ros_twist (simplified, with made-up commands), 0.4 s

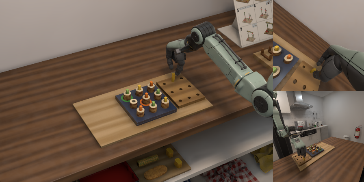R 647 66 90, 0 0 -100, 100 -2 0, 12, tips 20 35 149, 21 78 151, 8 53 90, -13 49 80. Camera -551 975 1174, 66 -41 -63, -50 -87 3

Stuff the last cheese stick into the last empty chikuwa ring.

twist: {linear: {x: 0.001, y: -0.001, z: -0.025}, angular: {x: 0.00, y: 0.00, z: 0.00}}
gripper: {position: 0.002}
thumb: {thumb_x: 0.000, thumb_y: 0.015, thumb_z: 0.000}
index: {index_x: 0.003, index_y: -0.017, index_z: 0.000}
middle: {middle_x: 0.000, middle_y: 0.000, middle_z: 0.000}
ring: {ring_x: 0.000, ring_y: 0.000, ring_z: 0.000}
